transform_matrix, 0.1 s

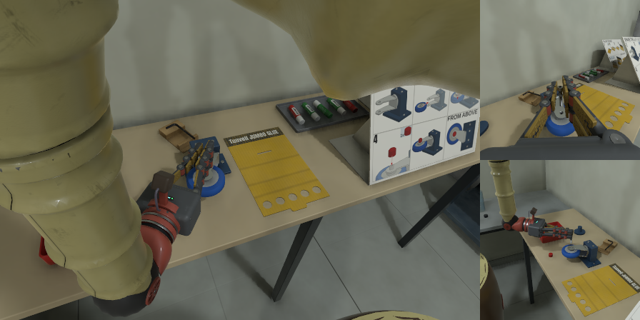R 533 147 163, 86 -51 -8, -51 -86 -1, 11. Base. Camera 131 202 562, 66 -23 -72, -26 -96 6
matrix: 0.061 -0.512 0.857 0.533 -0.047 -0.859 -0.510 0.147 0.997 -0.009 -0.076 0.163; gripper: 0.011
base: 0.000 0.000 0.000

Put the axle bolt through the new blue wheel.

matrix: 0.052 -0.504 0.862 0.532 -0.045 -0.864 -0.502 0.147 0.998 -0.013 -0.068 0.149; gripper: 0.000
